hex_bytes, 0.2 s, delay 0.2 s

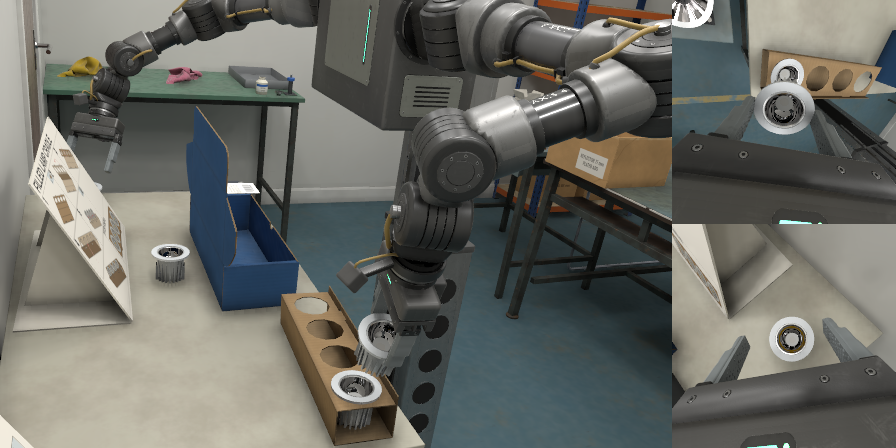R -547 516 1476, -10 81 -58, -99 0 16, 96. L 118 441 721, -8 94 34, -23 -35 91, 73. Base. Camera 633, 4 38 92, 99 -11 0

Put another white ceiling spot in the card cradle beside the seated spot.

7FC7FD8058008008001F89489118F08E4777AF3634800800800
